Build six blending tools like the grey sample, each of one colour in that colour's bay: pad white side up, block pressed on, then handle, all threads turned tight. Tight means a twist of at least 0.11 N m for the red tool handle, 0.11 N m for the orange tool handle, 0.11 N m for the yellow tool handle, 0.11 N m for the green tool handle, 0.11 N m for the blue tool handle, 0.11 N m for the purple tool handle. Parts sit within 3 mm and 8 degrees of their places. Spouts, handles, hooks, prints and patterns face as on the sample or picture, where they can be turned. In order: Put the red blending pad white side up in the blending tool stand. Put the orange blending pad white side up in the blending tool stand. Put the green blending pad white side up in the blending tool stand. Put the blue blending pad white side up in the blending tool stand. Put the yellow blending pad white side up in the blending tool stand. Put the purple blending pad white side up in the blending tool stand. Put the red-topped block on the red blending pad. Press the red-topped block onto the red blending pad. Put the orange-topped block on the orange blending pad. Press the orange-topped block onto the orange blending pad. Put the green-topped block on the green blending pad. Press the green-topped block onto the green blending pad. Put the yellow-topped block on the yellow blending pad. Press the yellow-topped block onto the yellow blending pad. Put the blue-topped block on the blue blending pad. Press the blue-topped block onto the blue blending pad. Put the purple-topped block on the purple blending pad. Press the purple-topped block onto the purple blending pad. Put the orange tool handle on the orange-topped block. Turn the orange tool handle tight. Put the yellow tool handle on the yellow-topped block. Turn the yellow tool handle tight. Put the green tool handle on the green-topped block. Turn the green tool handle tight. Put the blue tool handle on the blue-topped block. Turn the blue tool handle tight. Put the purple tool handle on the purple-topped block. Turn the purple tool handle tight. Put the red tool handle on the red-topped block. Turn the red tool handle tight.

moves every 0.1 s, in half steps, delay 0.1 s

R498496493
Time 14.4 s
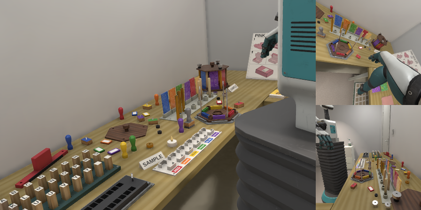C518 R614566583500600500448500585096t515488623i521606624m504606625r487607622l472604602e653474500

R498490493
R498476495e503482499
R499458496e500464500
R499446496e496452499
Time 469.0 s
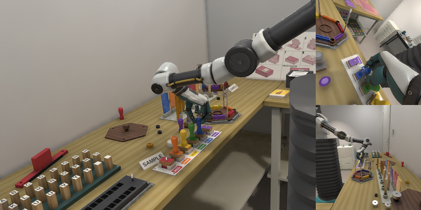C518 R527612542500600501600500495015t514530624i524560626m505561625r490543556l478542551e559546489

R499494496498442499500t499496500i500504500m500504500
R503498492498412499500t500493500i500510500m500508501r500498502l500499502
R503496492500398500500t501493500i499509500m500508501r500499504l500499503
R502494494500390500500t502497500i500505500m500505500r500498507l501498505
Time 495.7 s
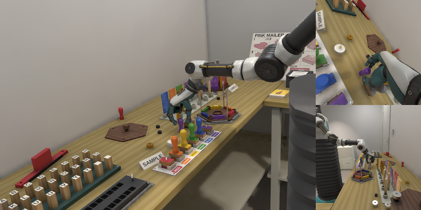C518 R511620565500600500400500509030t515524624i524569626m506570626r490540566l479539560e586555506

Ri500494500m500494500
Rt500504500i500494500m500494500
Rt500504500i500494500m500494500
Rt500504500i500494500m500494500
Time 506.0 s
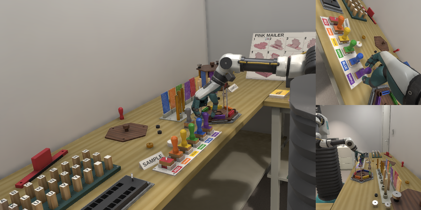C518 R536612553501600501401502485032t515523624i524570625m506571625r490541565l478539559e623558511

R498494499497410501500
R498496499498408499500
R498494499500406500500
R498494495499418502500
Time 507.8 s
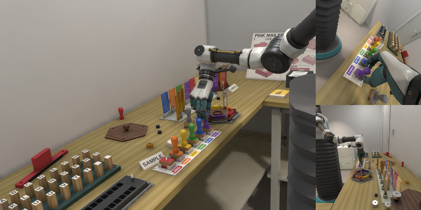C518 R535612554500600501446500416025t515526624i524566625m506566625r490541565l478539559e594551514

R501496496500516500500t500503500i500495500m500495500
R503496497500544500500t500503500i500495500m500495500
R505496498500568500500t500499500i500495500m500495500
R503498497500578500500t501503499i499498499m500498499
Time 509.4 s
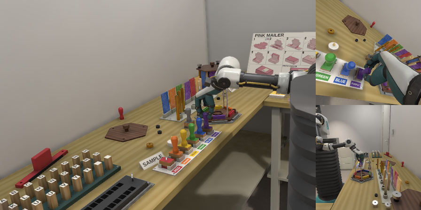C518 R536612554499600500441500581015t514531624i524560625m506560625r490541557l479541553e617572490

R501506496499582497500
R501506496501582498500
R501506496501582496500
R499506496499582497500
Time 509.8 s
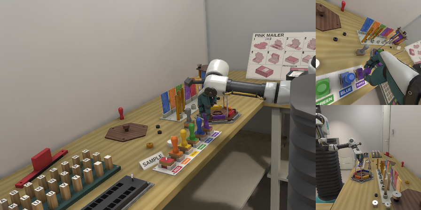C518 R536612554499600500495500600015t514531624i524560625m506560625r490542556l478542551e602574483

R499506496499580497500
R501506496499582497500
R501506496499580497500
R499506496499580497500
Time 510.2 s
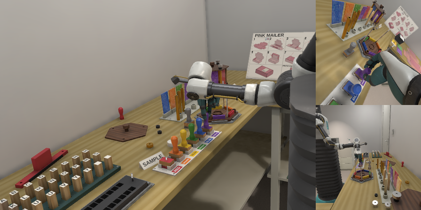C518 R536613554499600500551501586015t514531624i524560625m506560625r490542556l478542551e586569484

R499504496499580497500
R499504496499582497500
R499504496498580499500
R499504496498580499500
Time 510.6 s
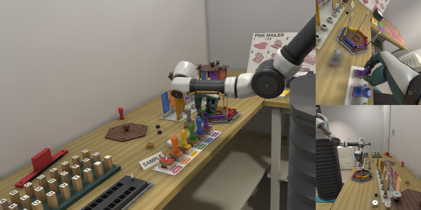C518 R536613554499600500586500551014t514531624i524560625m506560625r490542556l478542551e575561488

R501504496498568499500
R501502496498538499500
R501502496498514499500
hold
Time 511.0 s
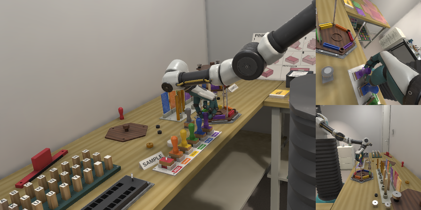C518 R536613554499600500600501508014t514531624i524560625m506560625r490542556l478542551e565549494

hold
R499498496500502500500t503514496i498492497m500493497
R499496496500498500500t500502500i500499500m500499500
R499496496498468499500t500498500i500502500m500502500
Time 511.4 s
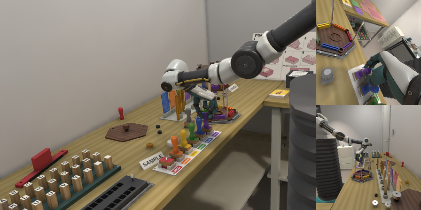C518 R536612554499600500600501506015t514530624i524560625m506560625r490542556l478542551e564548495

R501496496498436499500t500497500i500504500m500504500
R502496494500414500500t500493500i500509500m500509500r500499502l500499501
R502494494500398500500t500492500i500510500m500510500r500497503
R502494494500390500500t501497500i500506500m500506500r500499506l501498505
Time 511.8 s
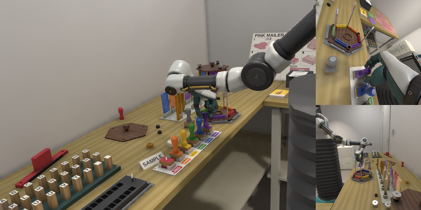C518 R535612554500600499586501551027t514525624i524567626m506567625r490541557l478541551e577563487

R501496496502388501500i500501500m501501500r500500504l501499504
R501496498502388501500r500500503
R501496498500386500500r500501504l501499503
R501496498500386500500
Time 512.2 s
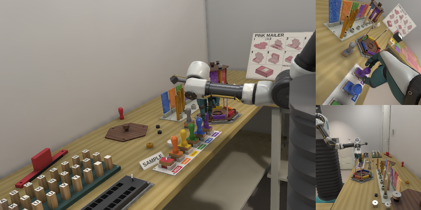C518 R536612553501600499522501598032t515523624i524570626m506570625r490540562l479540556e599573483

R501496498499388502500r500500502l500499502
R501496498499386502500r500500502l500500502
R501496498499390502500
R499496497499394502500r500500501
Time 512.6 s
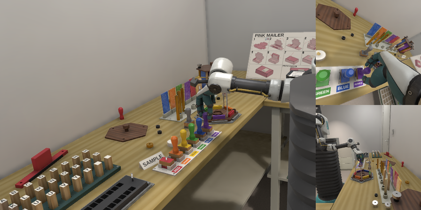C518 R536612553501600500444501583032t515523624i524570626m507570625r490541565l479539559e619571493

R498496499499402502500
R498494499499408502500
R500496500497410501500
R500494500498412499500
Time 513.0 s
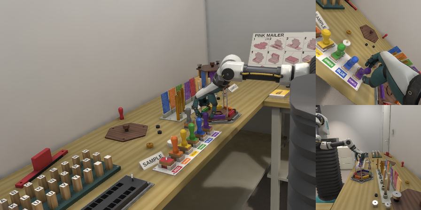C518 R536612553501600501403500526032t515523624i524570626m507570625r490541566l479539559e626562506

R499496502498412499500
R497496501498412499500
R498494499497408501500
R499494497497408501500
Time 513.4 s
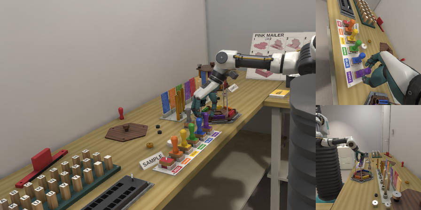C518 R536612554501600501407501463032t515523624i524570626m507570625r490541566l479539559e614556513

R501494498500406500500
R499494496500416500500
R499494496500450500500
hold
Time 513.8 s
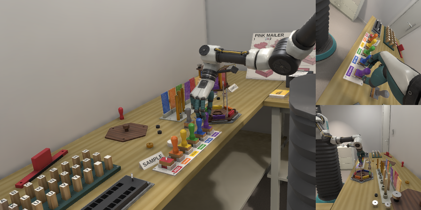C518 R535612554499600501441500419032t515523624i524570626m507570625r490541566l479539559e597552514

R505496498501498498500
hold
hold
Rt500504501i500494500m500495500
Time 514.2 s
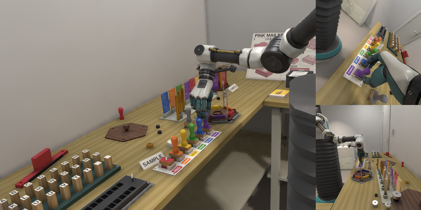C518 R536611554500600500447500415032t515523624i524570626m507570625r490541566l479539559e593550514

R499496496500502500500
R501496496500504500500t500504500i500494500m500494500
R503496499500504500500t500506500i500494500m500494500
R503496499500514500500t500506500i500494500m500494500
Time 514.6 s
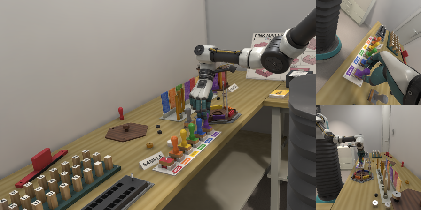C518 R535611553500600500446500416022t515527625i524564626m507564626r490541566l479539559e594550514

R501496498502542501500i500493500m500494500
R503498497502566501500t501507498i499496499m499497499
R504502495500578500500t502517494i498493497m499493496r500500497l500501498
R503502497500582500500t503527490i497489495m499489494l501500497
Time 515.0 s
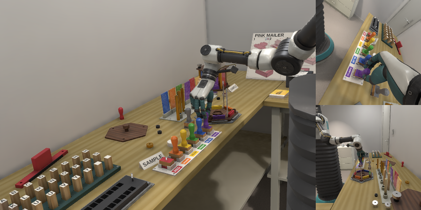C518 R536611554500600501421501438017t514529625i524560626m506561626r490541566l479539559e610555514

R501502498500582500500t504527490i498488495m500488494r500500497l501500497
R501502498500580500500t504525490i498487495r500500497l501501497
R501502498500580500500l501500498
R501504496502580501500r500500497l500500498
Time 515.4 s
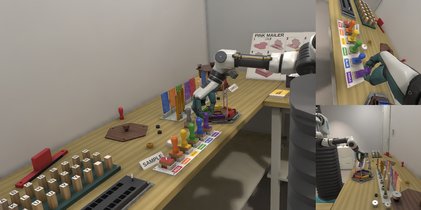C518 R536612554501600500400501491014t514531624i525560625m507562625r490541562l479540555e624559509

R501504496502582501500t504524491r500500497l500500498
R501506496500582500500
R501506498500582500500r500501497l500501498
R501506498501582498500
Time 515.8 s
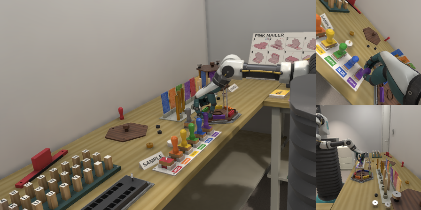C518 R535612553500600500412500547014t514531624i525560625m507562625r490541559l479540553e625567499

R501506498501582498500
R501506498501580498500t505524491r500501499l500501499
R501506496499580497500
R501506496499582497500
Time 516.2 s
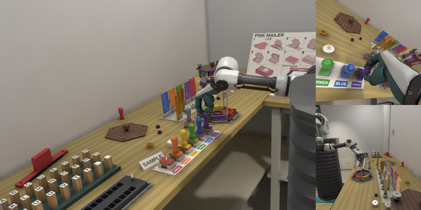C518 R535612554499600500452500588014t515531624i525560625m507562625r490542557l478541552e614573488

R501508496499582497500r499501499
R501508496499582496500
R501506496499582496500
R501506496499582497500
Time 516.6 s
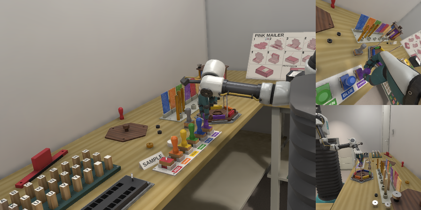C518 R535612554500600499508501600014t515531624i525560625m507561625r490543556l478541551e598573483

R501506496501580498500
R501506496499582497500
R501506496499582497500
R501504496499580497500
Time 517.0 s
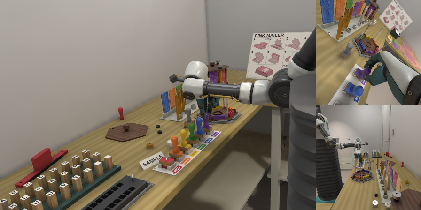C518 R535612554499600500561501579014t515531624i525560625m507561625r489543556l478541551e582567485

R502504494499582497500
R501504496498580499500
R501504496498580499500
R502504494498570499500
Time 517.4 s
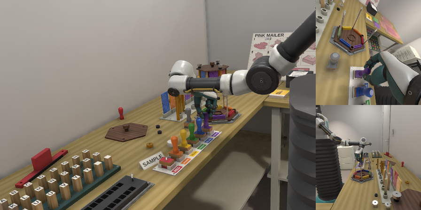C518 R535612554499600500595501532014t515531624i525559625m507561625r489543556l478541551e569554492

R502504494499542497500
hold
hold
R502498494500502500500t504523492i497489496m499489495
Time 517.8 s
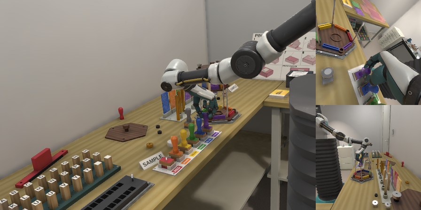C518 R535612554500600500600500507014t515531624i525559625m507561625r489543556l478541551e564548495

R502494494500498500500t502510497i499495498m499495498
R501494496500468500500t500499500i500501500m500501500
R499494496500434500500t500497500i500502500m500503500
R502496494500412500500t499496500i500504500m501505500
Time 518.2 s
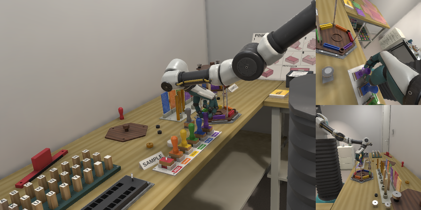C518 R535612554500600500598500521017t515529624i525561625m507562625r489543556l478541551e569555491

R502496494500398500500t499493500i500510500m500508500r500498502l500499502
R501496496500390500500t500495500i499509500r501497504l500499503
R501496496500386500500i499505500r500499506l501497504
R503496499500386500500r500500504l501499505
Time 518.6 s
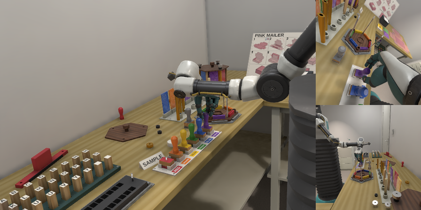C518 R535612553500600499557501582032t515523624i524571625m507570625r490540559l478540553e588570484

R503496499500388500500r500500503
R501496498502388501500r500500502l500501503
R499496497501386503500t500501500r500500502l500500502
R499496497499386502500r500500502
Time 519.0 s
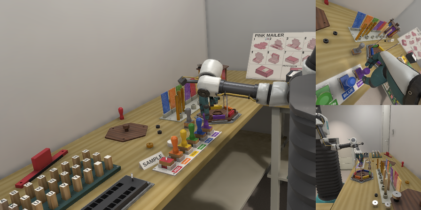C518 R536612553501600500480500598033t515523624i524570625m507571625r490540563l478540558e610574486

R500496500497388501500r500500502
R500496500497396501500r500500502l501500501
R498496499499402502500
R499496497499406502500
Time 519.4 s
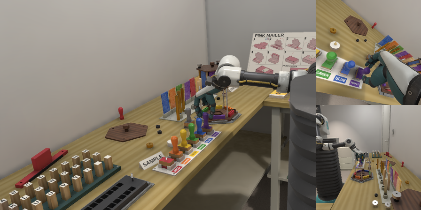C518 R536611553501600500416501555032t515524624i524570625m507571625r490540566l479539559e625566500

R500496500497410501500
R500494500498412499500
R500496500498414499500
R500496500498412499500
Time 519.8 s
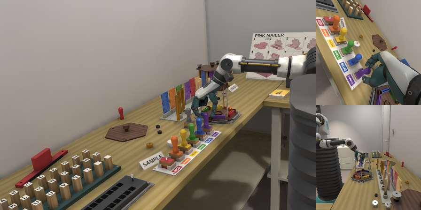C518 R536612553501600501400501493032t515524624i524570625m507571625r490540566l479539560e622558511

R497494501497410501500
R498494499497406501500
R499494497500406500500
R499494496500420500500
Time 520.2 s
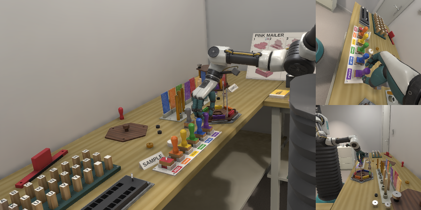C518 R536612554500600501425500434032t515524624i524570625m507571625r490540566l479539560e602553514

R500494494500454500500
hold
hold
hold
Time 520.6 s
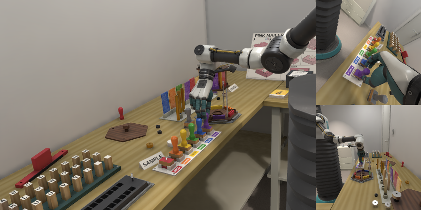C518 R535611553499600500447500415032t515524624i524570625m507571625r490540566l479539560e594550514

R501496498500500500500
Rt500503500i500496500m500497500
R499496497500502500500t500504500i500495500m500495500
R501496496t500504500i500495500
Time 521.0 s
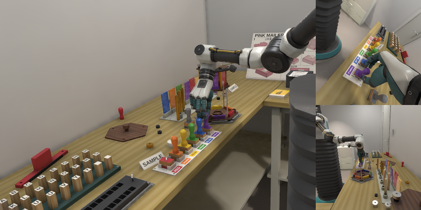C518 R535611554500600500447500415029t515525624i524568625m507569625r490540566l479539560e593550514

R503496497500504500500t500504500i500495500m500495500
R503496497500506500500t500503500i500495500m500495500
R503496499501530498500t500503500i500495500m500495500
R503498499501558498500t500499500i500494500m500495500
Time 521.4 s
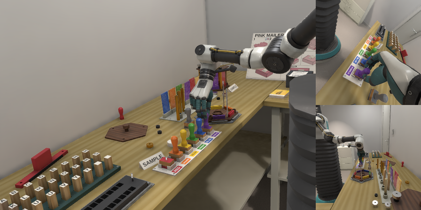C518 R535611554500600500443500418019t515529624i524563626m507563625r490540566l479539560e597552514

R503500497502576501500t500501500i500498500m499500500
R503502497501580503500t501511497i499496498m499496498r500500498l500500499
R501502496499580502500t503522493i498493496m499493496r500500497l500500497
R501502496500580500500t504526491i498489496m500489495
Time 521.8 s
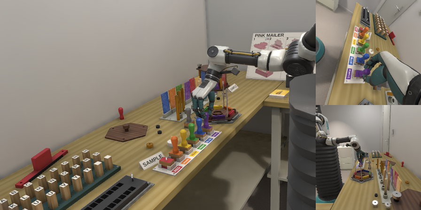C518 R536612554500600501409501458016t514530624i524560625m506562625r490540565l479539559e617557513

R499502496500580500500i498488496r500500497l501500497
R499504496500580500500m499488495r500500497
R501504498500580500500m499488495l501501498
R501504498502582501500r500500497l500500498
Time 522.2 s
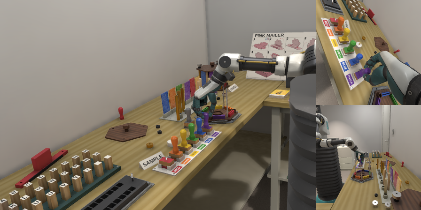C518 R536612553501600500400501507014t514531624i524560625m507562625r490540562l479539556e625560508

R501506498503582499500
R501506498501582498500r500501497l500500498
R501506498501582498500
R501506498501580498500
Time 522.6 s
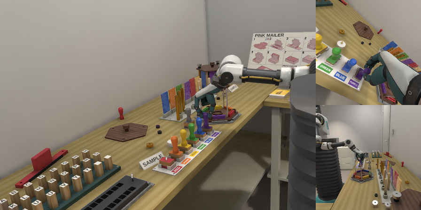C518 R535612553500600500425500566014t514531624i524560625m506562625r490541558l479540553e621570494

R501506498501580498500r500501498l500501498
R501508498499582497500
R501508498499582497500
R503506499499582497500t505523492r499501499l500501499
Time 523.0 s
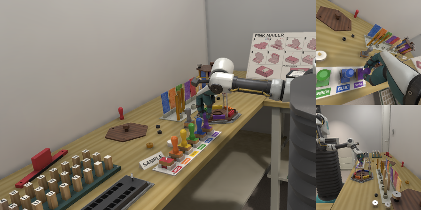C518 R535612554499600500474500596014t514531624i524560625m506562625r490542556l478541551e608574485

R501506496499582496500
R501506496499580496500
R501508496499580497500
R501506496499582497500
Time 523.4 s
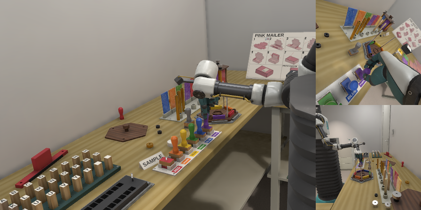C518 R535612554499600500531501595014t515531624i524560625m506561625r490542556l478542551e592571483

R501506496499582497500
R501504496499580497500
R501504496499580497500
R501504496499580497500
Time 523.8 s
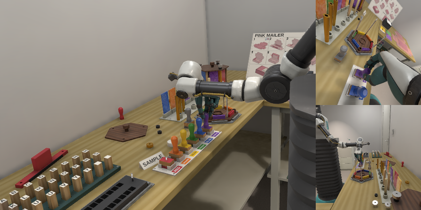C518 R535612554499600500578501563014t515531624i524560625m506561625r490542556l478542551e577563487

R501504496499580497500
R501504496498578499500
R502504494498556499500
hold
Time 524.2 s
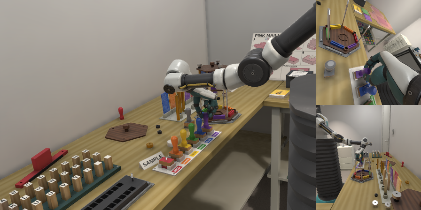C518 R535612554499600500599501512014t515531624i524560625m506561625r490542556l478542551e565549494

hold
R502502494498500499500
Rt504520493i498490496m499490496r500501500
R502500494498502499500t501509498i499496499m500496499
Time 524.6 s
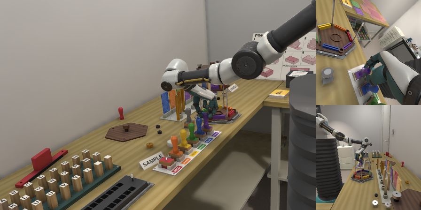C518 R535612554499600500600501507014t515531624i524560625m506561625r490542556l478542551e564548495

R502496494t500499500i500501500m500501500r500499500
R501494496498474499500t500497500i500503500m500503500r500499500
R501496496498438499500t500496500i500505500m500505500
R502496494500414500500t500493500i500509500m500508500r500499504l500499503
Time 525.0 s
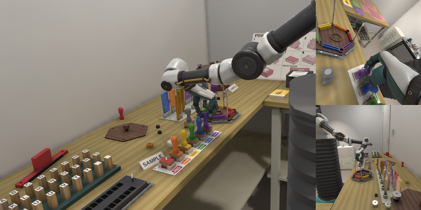C518 R535612554499600500599501513018t515529624i524562625m506563625r490542556l478542551e566550494

R502494494502402501500t500495500
R502496494502392501500i500504500m500503500r500499507l501498506
R501496496500388500500l501499504
R501496498500388500500r500499504l500500503
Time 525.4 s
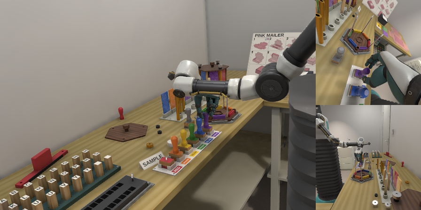C518 R536612553500600499568501573032t515523624i524570625m506570625r490541560l478540554e582567485

R500496500500388500500r500500502l500500502
R501496498500386500500r500500502
R499496497502388501500r500500502
R499496497499388502500l501500501
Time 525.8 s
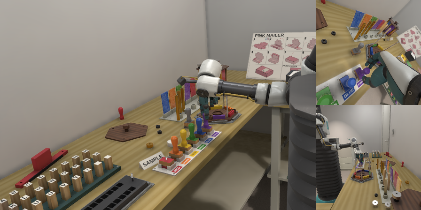C518 R536611554501600500483501598032t515523624i524570625m506570625r490540565l478540558e609574486

R499496497499390502500
R501496498499392502500
R501498498497400501500l500500501
R498496499497406501500
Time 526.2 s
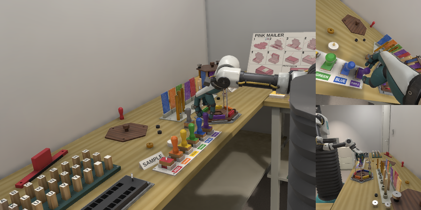C518 R536612553501600501418500557032t515523624i524570625m506570625r490540566l479540559e625566499

R498496499497410501500
R497494501497412501500
R499496502498414499500
R500494500498412499500
